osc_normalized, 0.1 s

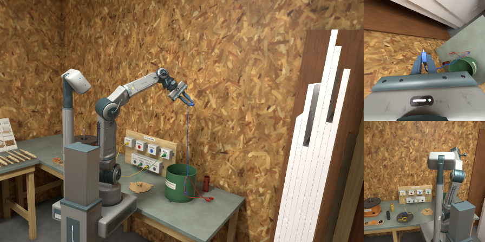R 325 -346 680, 31 -72 -63, -54 41 -73, 14. Base. Camera -1052 -821 892, 91 34 -22, 37 -93 8

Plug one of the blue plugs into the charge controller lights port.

[-0.009, -0.086, 0.084, 0.008, -0.083, -0.067, 1.00, 0.000, 0.000, 0.000]
